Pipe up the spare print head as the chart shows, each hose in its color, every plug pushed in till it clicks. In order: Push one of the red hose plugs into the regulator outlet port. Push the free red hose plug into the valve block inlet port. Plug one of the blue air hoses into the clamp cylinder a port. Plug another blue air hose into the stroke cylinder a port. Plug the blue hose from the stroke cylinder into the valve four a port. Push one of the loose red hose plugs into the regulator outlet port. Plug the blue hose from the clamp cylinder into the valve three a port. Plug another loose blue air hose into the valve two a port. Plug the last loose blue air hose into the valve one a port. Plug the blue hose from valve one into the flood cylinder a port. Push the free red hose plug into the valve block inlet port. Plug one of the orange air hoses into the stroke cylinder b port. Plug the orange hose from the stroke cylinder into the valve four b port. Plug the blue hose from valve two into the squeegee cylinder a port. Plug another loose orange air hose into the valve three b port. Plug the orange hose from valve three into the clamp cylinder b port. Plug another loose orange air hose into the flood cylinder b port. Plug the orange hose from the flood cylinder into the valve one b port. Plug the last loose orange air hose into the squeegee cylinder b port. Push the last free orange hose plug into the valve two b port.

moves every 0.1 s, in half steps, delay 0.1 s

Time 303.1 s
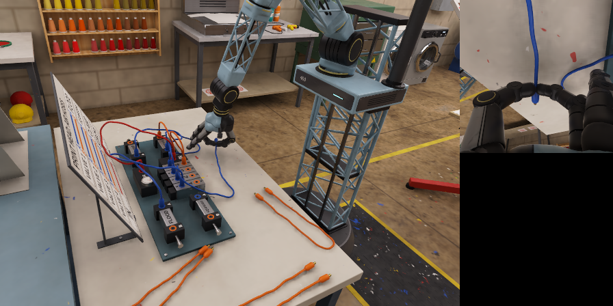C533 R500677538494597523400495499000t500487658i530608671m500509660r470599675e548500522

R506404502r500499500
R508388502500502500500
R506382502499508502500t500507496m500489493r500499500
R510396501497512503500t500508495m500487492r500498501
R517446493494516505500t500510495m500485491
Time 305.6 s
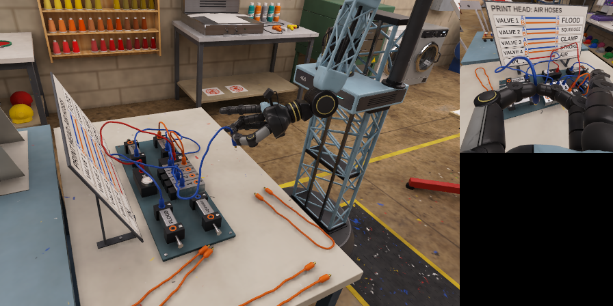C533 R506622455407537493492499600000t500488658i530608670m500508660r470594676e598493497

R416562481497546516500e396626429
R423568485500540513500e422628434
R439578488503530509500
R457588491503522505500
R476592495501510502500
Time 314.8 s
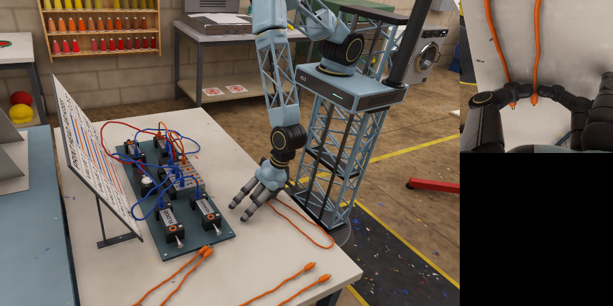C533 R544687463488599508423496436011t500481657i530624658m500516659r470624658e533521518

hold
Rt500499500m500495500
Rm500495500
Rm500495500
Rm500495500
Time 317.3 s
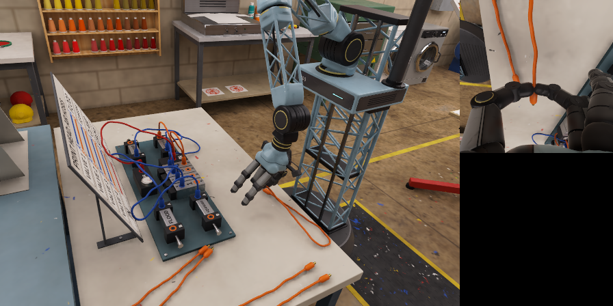C533 R541666465485599507415491449000t500484658i530602673m500505661r470602673e540503530

R459408517486570525500t500504498i500504498m500493496r500504498e564426517
R450426518482570530500i500507496r500507496e563442507
R445442521479568533500i500507496r500507496
R445458521479562535500t500505497i500506496m500492495r500506496
R447470522477556535500m500491494
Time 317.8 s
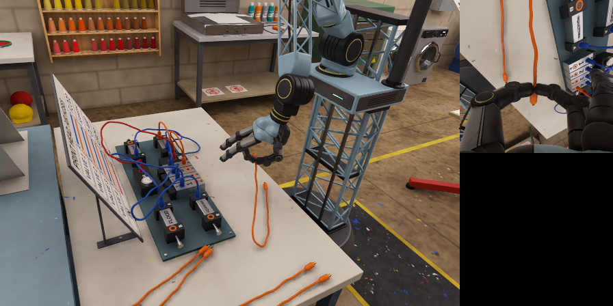C533 R529647469466594507406466508000t500484658i530608669m500505661r470608669e557486532

R450482520477550535500t500506497m500490494
R450488520475544534500i500500501r500500501
R453490517475540534500t500507496i500499501m500489493r500499501
R455492518473538534500i500497502m500488492r500498502
R455492518471536535500t500508496
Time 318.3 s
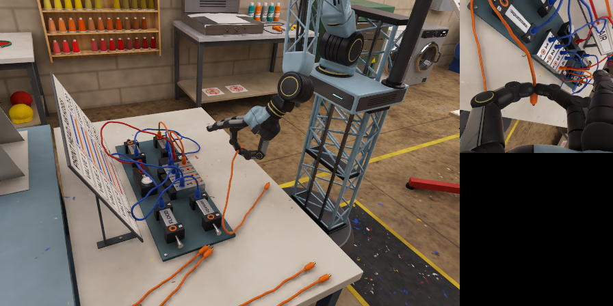C533 R515642474444583507431449552000t500484658i530610669m500505661r470610668e565484527

R454494520470536537500i500497502m500487492r500497502e487528469
R454494521467534538500t500509495i500497502m500486491r500498501e453542482
R449496522462532541500i500497502m500485491r500498501e438550485
R443494522457532544500t500509495i500497502m500485490r500498501e444554477
R440492524454528547500t500510495i500497502r500496502
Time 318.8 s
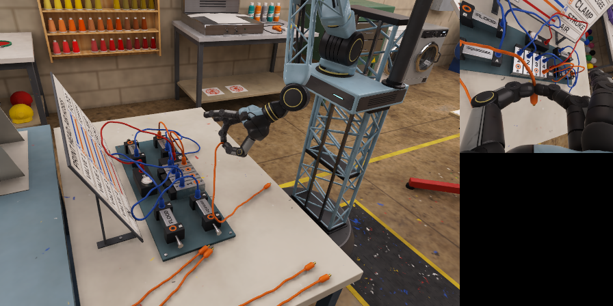C533 R502639479423563507468453582000t500484658i530605671m500505661r470607670e558490523

R439492523454526549500t500508496m500487492
R429496528449522549500t500506497i500500499m500490494r500499501
R417502531447518551500t500504498i500504497m500494496r500504498
R419526532452512546500i500508495m500493496r500507496
R429554527463508539500m500492495r500506496
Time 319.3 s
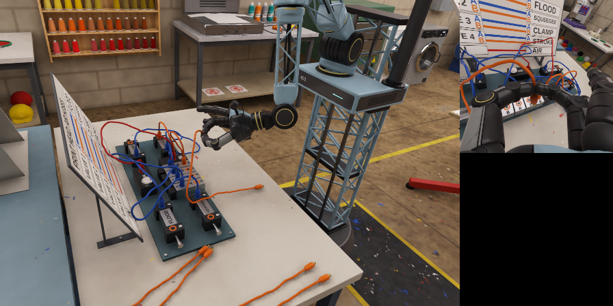C533 R483637486405531505501487599000t500484658i530605671m500505661r470606671e547507515

R457578518478504525500t500505497m500491495
R481586509t500506497m500490494
R499580504m500489494r500499500
R504572501t500507496i500499501m500489493
R504550501i500497502m500488493r500497502
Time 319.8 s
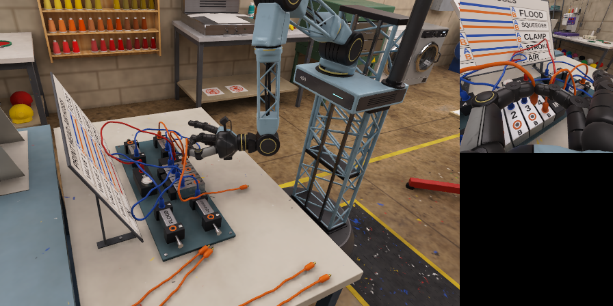C533 R475655489402517505505500600000t500484658i530610668m500505661r470610668e538530507

Ri500495503m500487492r500495503
Rt500508496r500494504
R501500502i500495503m500486491r500493504
Rt500509495i500494503r500494503
Ri500494503m500485490r500495503
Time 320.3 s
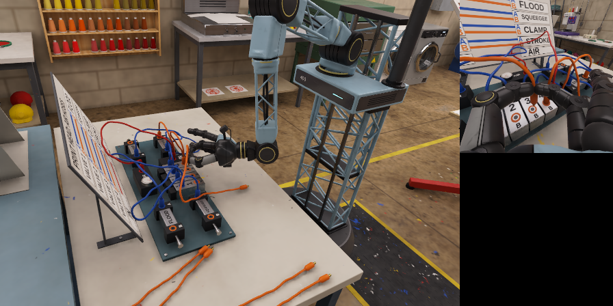C533 R475659489402517505505500600000t500484658i530605671m500505661r470603672e537532506

Rt500510495i500495503m500484490r500496502
Rt500510494i500495502m500483489r500496502
Rt500509495i500495502m500486491r500496502
Rt500506497m500490494r500496502
R502504499i500497501
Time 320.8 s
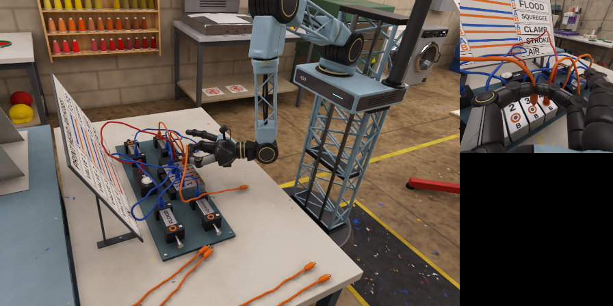C533 R475659489402517505505500600000t500485658i530596675m500505661r470597675e537532506

R501510496
R501514496m500489493
R502514499t500507496
R502512501m500488493
R502512501
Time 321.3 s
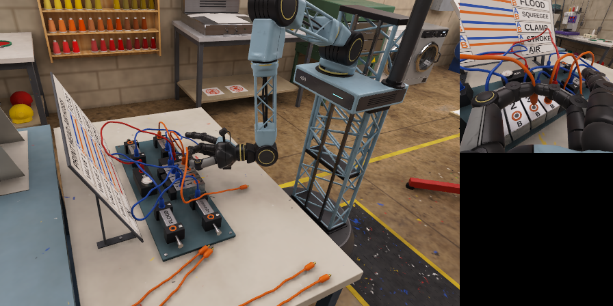C533 R475662488402518505505500600000t500484658i530594676m500505661r470595676e536535505

R500512500m500488492
R502514501t500508496m500487492
R503512503
R505512504
R505510504t500509495m500485491
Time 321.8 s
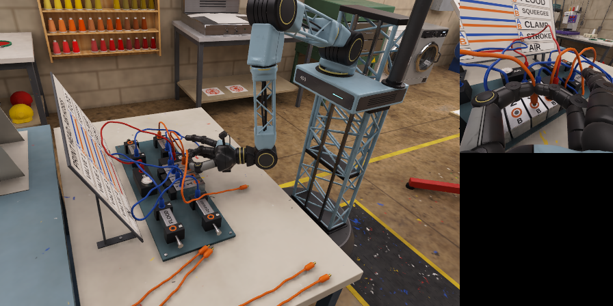C533 R475664488402517505505500600000t500485658i530594676m500505661r470595676e536538504

R503512503t500510494m500484489
Rt500511493m500482487
Rt500513492m500480486
hold
hold
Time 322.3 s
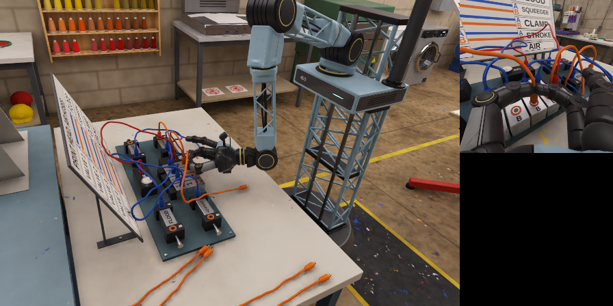C533 R475665488402517505505500600000t500485658i530594676m500504661r470595676e536539504

R501508502t500515491i500501500m500477483r500501499
R501512502t500519488i500502499m500471477r500502499
R501516502m500471476
R501518502t500519487i500502499r500502499
R501522502t500517489i500502499m500474480r500502499
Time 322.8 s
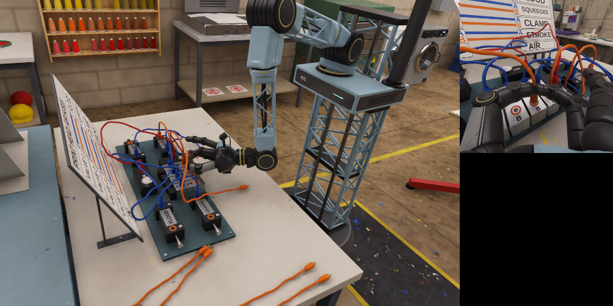C533 R475666488402517505505501600000t500486658i530596675m500504660r470596676e535540504

R501522502t500515491i500504499m500477483r500503498
R502516501i500504498m500475481r500504498
R501516502t500516490i500504498m500474480r500504498
R499516502
Rt500517490m500473479
Rt500517489m500472478
Rt500518489
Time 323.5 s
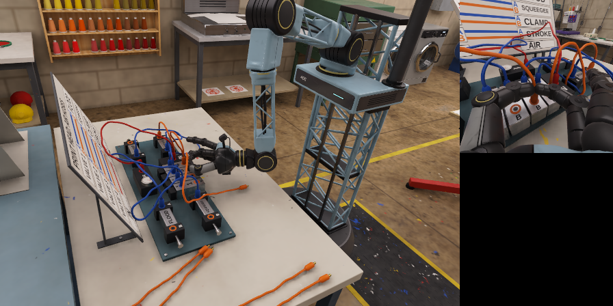C533 R475667488402517504505501600000t500485658i530601673m500505661r470601673e535541504

Ri500499501m500471477r500499500
Rt500518488r500499501
Rt500519488i500498501m500470476
Rm500469475r500499501
R499514502t500518489i500499500m500471477r500499500
R502506501500500500500t500509494i500509495m500486487r500509495
R502502501t500496499i500516490m500507496r500516490
R502502501t500489501i500521486m500518498r500516490
R512498502t500487502i500518487m500519499r500516489
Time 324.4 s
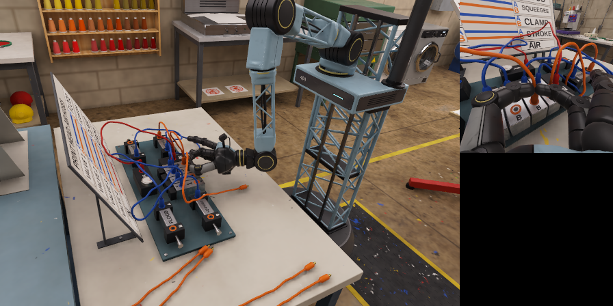C533 R475667488402517504505501600005t500483657i530613666m500512659r470613666e535540504

R533486502t500489501m500515501r500512491
R552470499t500495500m500506501
R563458500t500499500m500501501
R556454500500500492500t500501500
R542464500502502471500t500501500m500499500
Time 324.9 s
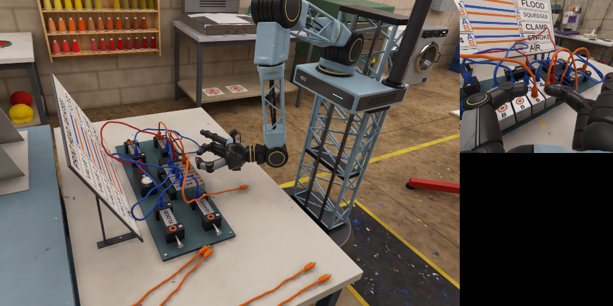C533 R486659487402519504504500600028t500473658i530624657m500525660r470624657e540532503

R531470501505504456500m500499500
R529470502508502446500
R534468500511500443500
R538464499513496443500
R540464498515492444500
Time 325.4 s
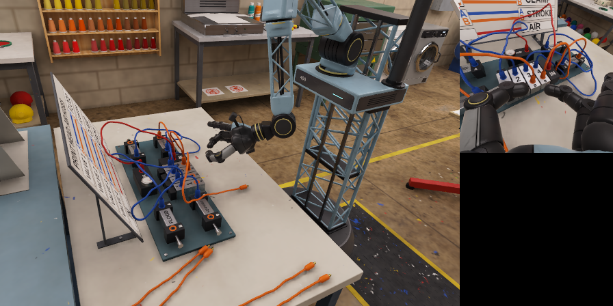C533 R495652487418557508503491600026t500474658i530624657m500524660r470624657e544504522

R540464498517490445500e531414578
R539466497516488446500e530430568
R540470493513486452500
R538474491511484455500
R536476490511484457500
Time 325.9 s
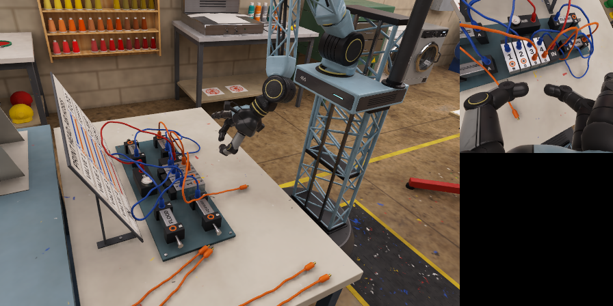C533 R506645486447584509486481597026t500474658i530624657m500524660r470624657e552486539

R541482488511480457500
R547488483510478455500
R552494480508476452500
R551516478506472452500
R548548481504470451500
